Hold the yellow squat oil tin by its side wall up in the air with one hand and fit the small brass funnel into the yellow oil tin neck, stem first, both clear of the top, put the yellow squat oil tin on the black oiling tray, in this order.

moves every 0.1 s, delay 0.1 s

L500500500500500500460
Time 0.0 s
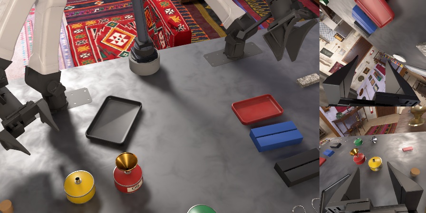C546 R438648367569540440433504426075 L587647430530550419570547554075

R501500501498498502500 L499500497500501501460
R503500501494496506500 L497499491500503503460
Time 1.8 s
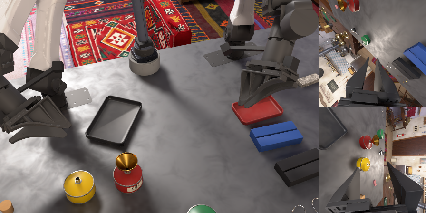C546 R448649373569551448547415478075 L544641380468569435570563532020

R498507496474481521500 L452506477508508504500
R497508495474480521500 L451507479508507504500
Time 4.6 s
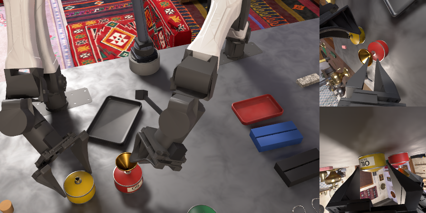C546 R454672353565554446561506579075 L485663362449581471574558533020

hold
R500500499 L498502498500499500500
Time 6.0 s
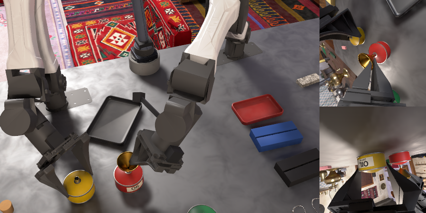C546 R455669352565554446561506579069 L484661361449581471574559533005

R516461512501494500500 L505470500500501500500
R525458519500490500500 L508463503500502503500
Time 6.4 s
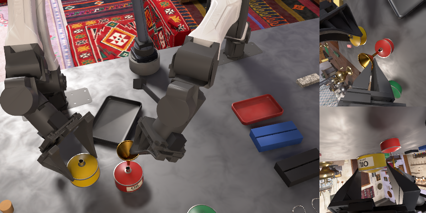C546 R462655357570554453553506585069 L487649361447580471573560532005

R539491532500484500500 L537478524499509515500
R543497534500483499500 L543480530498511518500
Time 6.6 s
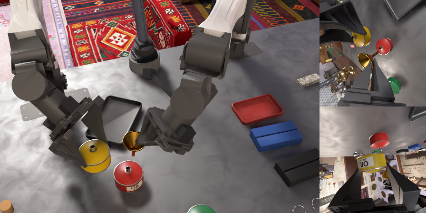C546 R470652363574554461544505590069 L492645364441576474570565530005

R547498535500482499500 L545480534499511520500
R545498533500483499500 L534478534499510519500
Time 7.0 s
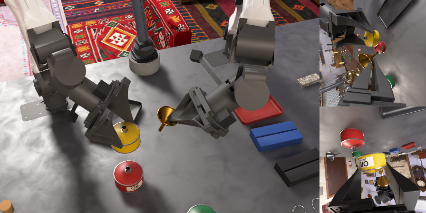C546 R486651376582554479522505597069 L507638376422560483556580521005

R520499514499493499500 L490489512
R512499508499496499500 L489493506
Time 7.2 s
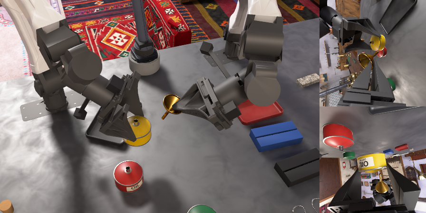C546 R491651379583554484516505599069 L507635379418556486553583520005

R507499503 L492495503
L497497501500500501500
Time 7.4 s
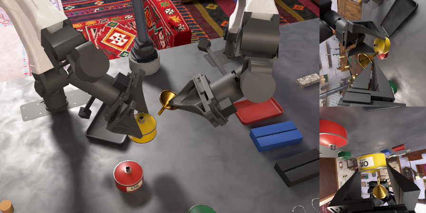C546 R493651381583554486513505599069 L505634380418555486552583519005

hold
hold
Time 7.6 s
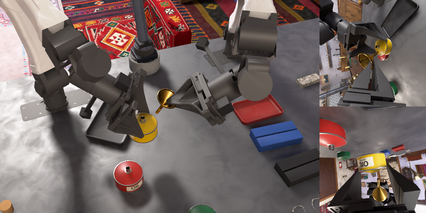C546 R493652381583554486513505599069 L505634381418555487552583520005

L499498500
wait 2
L494498500498499500500
L489498501496499499500
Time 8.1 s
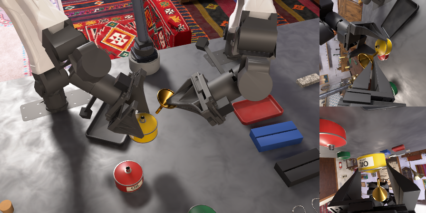C546 R493652381583554486513505599069 L504634381418555486552583519005

L485499500495498498500
L483500500494498498500
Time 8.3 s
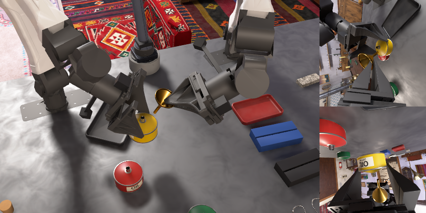C546 R493652381583554486513505599069 L502634381418555484553583517005

L485501501495498498500
L488502501
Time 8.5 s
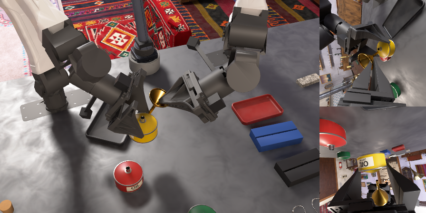C546 R493652381583554486513505599069 L499635381419555481553583515005

L493501501
L496500500499499500500
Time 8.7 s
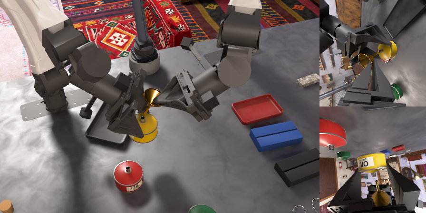C546 R493652381583554486513505599069 L497635382419556480554583514005

hold
hold
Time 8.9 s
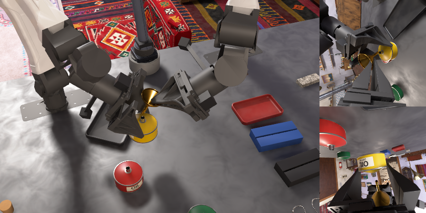C546 R493652381583554486513505599069 L496635382419556480554583514005

hold
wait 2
L499502497500500498500
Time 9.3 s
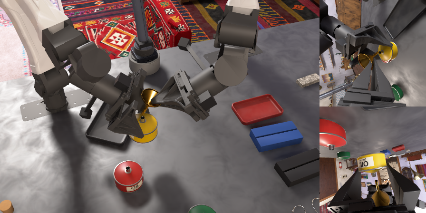C546 R493652381583554486513505599069 L496635382419556480554583514005

L498505497501501496500
L498506497
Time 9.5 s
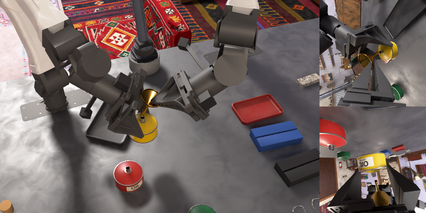C546 R493652381583554486513505599069 L496636381420557481556582514005

L499506498501500498500
L500506499
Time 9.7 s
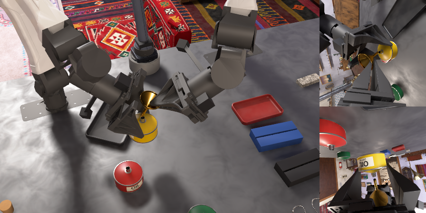C546 R493652381583554486513505599069 L496637381421558481557581515005

L501506499
L504506499
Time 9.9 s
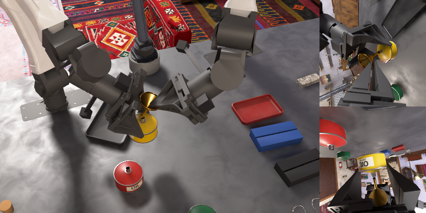C546 R493652381583554486513505599069 L496638381421559481557581515005

L505506500499500499500
L501506500499501493500
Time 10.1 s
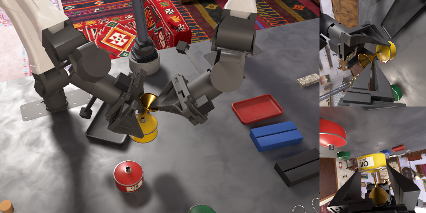C546 R493652381583554486513505599069 L497638381421559481557581515005

L496506501499501486500
L494508501498500480500
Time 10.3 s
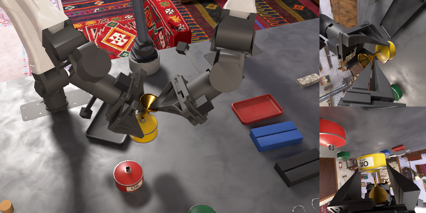C546 R493652381583554486513505599069 L495639381425564481562577514005

L494508502497500478500
L496506501498500484500
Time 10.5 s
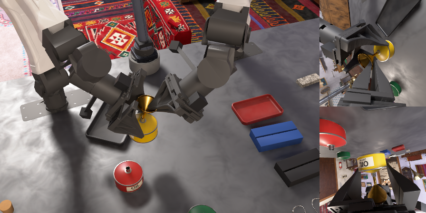C546 R493652381583554486513505599069 L494640381436574481574567512005

R502498499500500499500
L499502501
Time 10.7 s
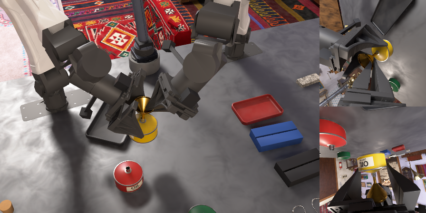C546 R493652381583554486513505599069 L494641381440577479576563512005

L500501501500501499500
hold
hold
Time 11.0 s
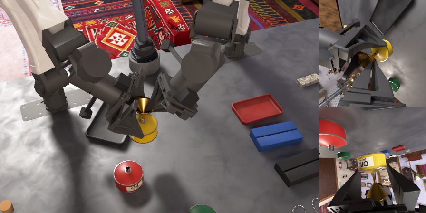C546 R493652381583554486513505599069 L494641382440577479577563512005

L498505500500499497500
L496509500501499494500
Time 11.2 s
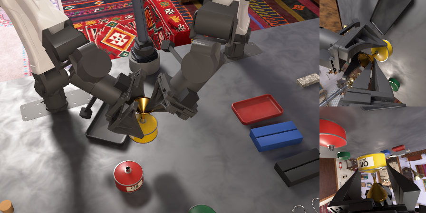C546 R493652381583554486513505599069 L493641382441578479577562512005

L495512499500499493500
L496512499499500495500
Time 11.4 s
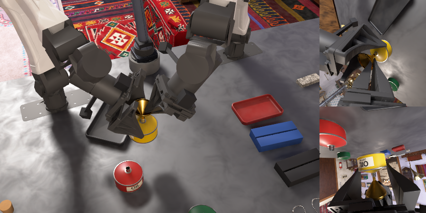C546 R493652381583554486513505599069 L493643382444580479580559512005

L497509499499500497500
hold
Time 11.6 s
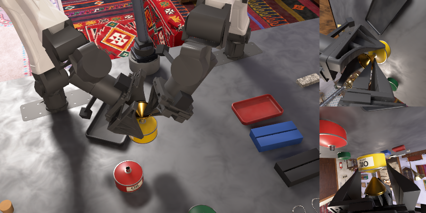C546 R493652381583555486514505599069 L492645382446581479581557512005

hold
hold
L499503498499500500511
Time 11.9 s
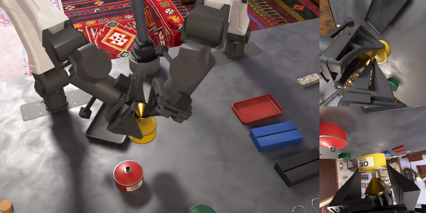C546 R493652381582555486514505599069 L492645382446582479581557512005

hold
R504495499
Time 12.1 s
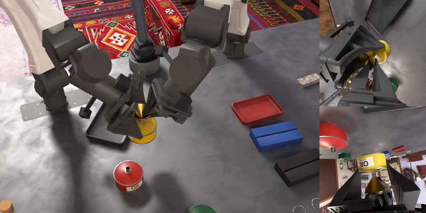C546 R493652381582555486514505599069 L492645382446581479581557512016

hold
L502497500
L507490502500500500500
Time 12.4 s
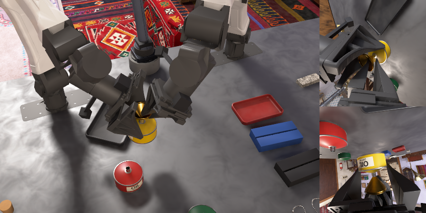C546 R493652381583555486514505599069 L492645382446581478581557512016

L512481505
L517474507500500500500
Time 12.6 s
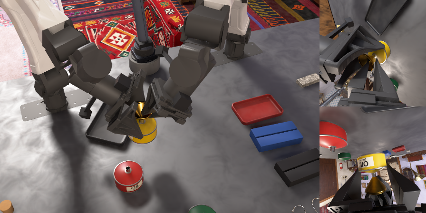C546 R493652381583555486514505599069 L494644382446582479581557512016

R500497502499497498500 L525474509500498500500
R495499508499493499500 L534478511499495501500
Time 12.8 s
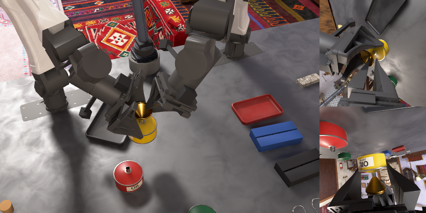C546 R493652381583555486514505599069 L497639383447582478581557512016

R488502516500488500500 L538482512499493501500
R482504523500484500500 L536488512500492500500
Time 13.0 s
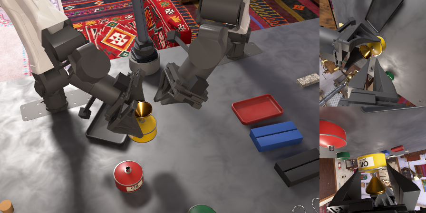C546 R492652383583554490509505599069 L504635385447581476581557516016

R477504530500479500500 L529492509500493500500
R473504536499475500500 L521495507500495500500
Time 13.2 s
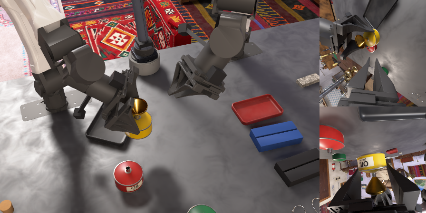C546 R488653387584555499498505600069 L511633387449581473580557520016

R470506540500472501500 L514497505
R469509540500472501500
